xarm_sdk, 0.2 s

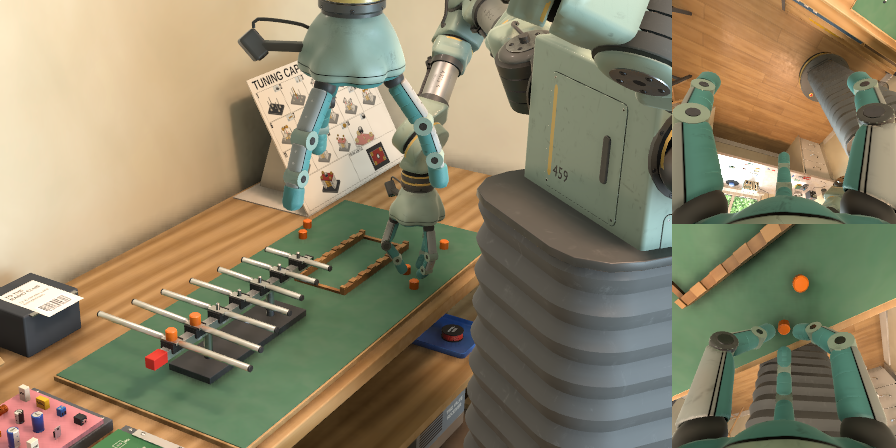R 105 -456 54, 0 0 -100, -91 41 0, 25, tips 0 -20 147, 18 10 147, -18 11 146. L 525 226 535, 0 0 -100, 0 -100 0, 142, tips 0 82 147, 71 -41 147, -71 -41 147. Base. Camera 911 1122 906, -35 -85 -40, -92 38 1
right.set_servo_cartesian([105.0, -456.2, 53.6, -179.9, 0.0, -114.3])
right.set_gripper_position(148)
right.move_thumb(0.0, -20.3, 146.9)
right.move_index(17.5, 10.3, 146.8)
right.move_middle(-17.6, 10.5, 146.4)
left.set_servo_cartesian([525.4, 226.4, 534.6, -180.0, 0.1, 0.0])
left.set_gripper_position(850)
left.move_thumb(0.0, 82.0, 146.6)
left.move_index(71.1, -41.0, 146.5)
left.move_middle(-71.1, -41.0, 146.5)
base.move(0.0, 0.0, 0.0)

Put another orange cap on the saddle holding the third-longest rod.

right.set_servo_cartesian([105.3, -456.3, 35.3, -179.8, -0.1, -114.3])
right.set_gripper_position(146)
right.move_thumb(0.0, -20.4, 146.9)
right.move_index(17.4, 9.8, 146.9)
right.move_middle(-17.6, 10.6, 146.4)
left.set_servo_cartesian([525.0, 226.6, 534.7, -180.0, 0.1, 0.0])
base.move(0.2, 0.0, 0.0)
